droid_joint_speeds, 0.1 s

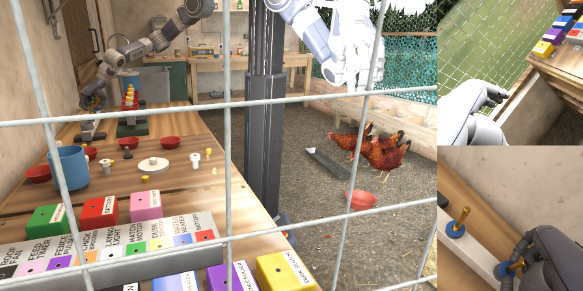R joints 75 60 -101 83 34 -48 47, 525 -406 914, 0 0 -100, 94 -35 0, 11, tips 17 28 107, 18 64 108, 6 45 64, -10 42 58, -22 41 52. L joints 100 45 -48 109 38 -97 10, 322 551 1110, 0 0 -100, -77 -64 0, 96, tips 15 12 123, 21 -106 124, 4 -106 125, -13 -107 122, -28 -104 102. Torso joints 704. Base. Camera 953 811 1221, -64 -67 -38, -72 69 -2

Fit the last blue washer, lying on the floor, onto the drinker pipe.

[0.00, -0.05, -0.02, -0.05, -0.04, 0.05, 0.00, 1.00, 0.000, 0.000, 0.000, 0.000, 0.000, 0.000, 0.000, 0.000, 0.000, 0.000, 0.000, 0.000, 0.000, 0.000, 0.000, 0.00, 0.00, 0.00, 0.00, 0.00, 0.00, 0.00, 0.00, 0.000, 0.000, 0.000, 0.000, 0.000, 0.000, 0.000, 0.000, 0.000, 0.000, 0.000, 0.000, 0.000, 0.000, 0.000, 0.000, 0.000, 0.000, 0.00]
